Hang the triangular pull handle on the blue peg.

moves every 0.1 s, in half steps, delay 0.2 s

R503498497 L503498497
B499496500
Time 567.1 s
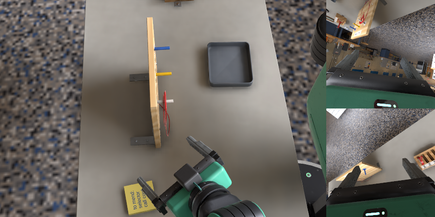C563 R511688469424564487517538591110e637691487 L495691322450552569424510436110e526732224

B498484500
R503498503 L503498503 B495469500
B493457500
B492448500
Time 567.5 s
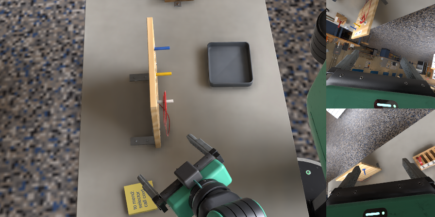C563 R511688472424564488517537591110e637691490 L495691325450552569424511436110e526732226

B491444500
B491447500
B493454500
B495465500
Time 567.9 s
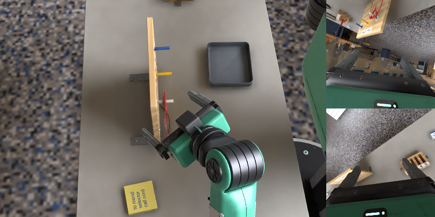C563 R512689500424564487517538591110e638691517 L496691353450553569424510436110e527732254

B497478499
hold
hold
hold
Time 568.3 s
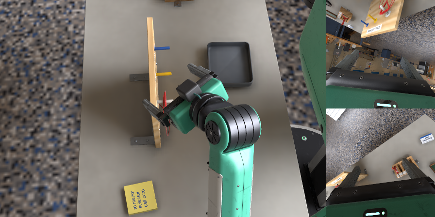C563 R513689511424564487517538591110e638691527 L496691364450553569424510436110e528732264

hold
hold
hold
hold
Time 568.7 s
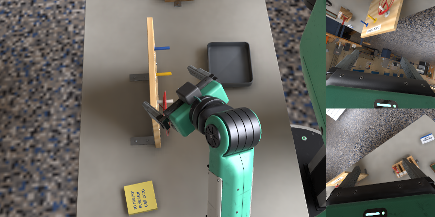C563 R513688510424564487517538591110e639691527 L496691363450552569423510436110e527732264

hold
hold
hold
L511506507497504503500
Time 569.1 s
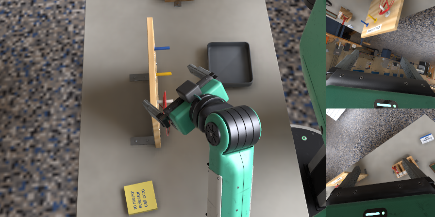C563 R513688510424564487517538591110e639691527 L496691363450552569424510436110e527732264

L518514515489510506500
L529526524482518508500
L537534530475524513500
L538540531470528517500
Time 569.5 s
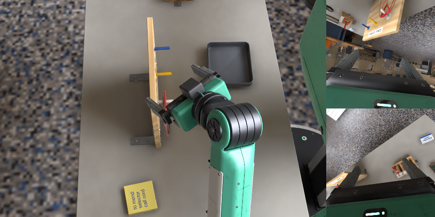C563 R513688510424564487517538591110e639691527 L498693365452555568420505440110e527732265

L536542530466532518500
L532540525464534519500
L526536521464532519500
L522536516463532517500
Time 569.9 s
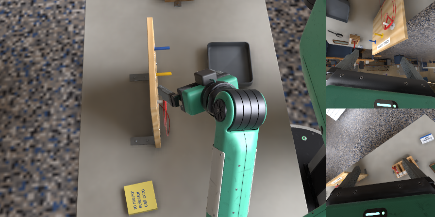C563 R513688510424564487517538591110e639691527 L505702372459565564410482461110e524729268

L519534513465534516500
L516532509466534518500
L513530506466532518500
L510528505464532519500
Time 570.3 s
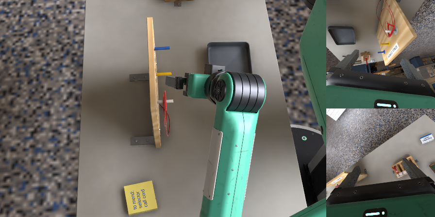C563 R513688510424564487517538591110e639691527 L510711377465578552408462496110e520721272

L508528506463532517500
L505528502463532517500
L504526501466532518489
L504526501466532518500e489450512
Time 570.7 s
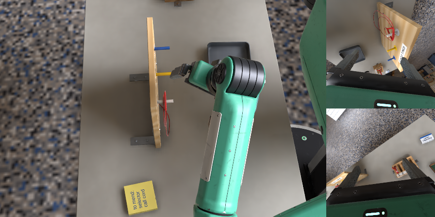C563 R513688510424564487517538591110e639691527 L511717378466585540415454525110e517716276

L504524499466532518488e491440511
L501522497464534519500e491452516
L499522498466534518490e493450517
L497522497466532518500e494448521
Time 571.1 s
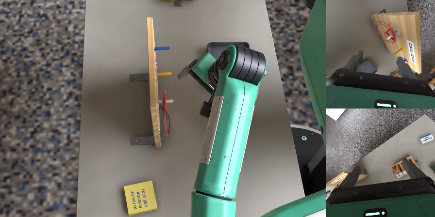C563 R513688510424564487517538591110e639691527 L511723378462589525432455557088e515706279

L496520495464532519489e493456523
L496520495464532519500e496440520
L496520495465532516489e500436523
L496518495465532516500e498454526
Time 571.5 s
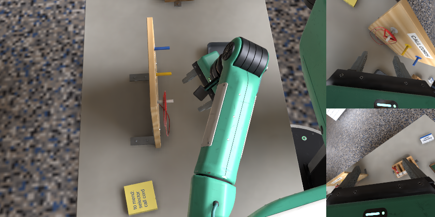C563 R513688510424564487517538591110e639691527 L510728378455588511455466583067e513696283

L494518496466532518500
L494516496468530517500
L494514496471528514500
L499510496479520512500
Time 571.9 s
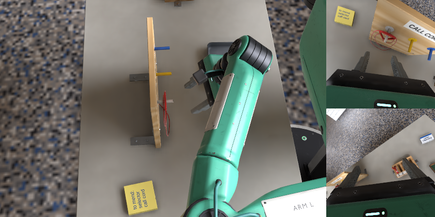C563 R513688510424564487517538591110e639691527 L508733378444583499483489598056e513684289

L499506498487512506500
L501502497494506502500
hold
hold
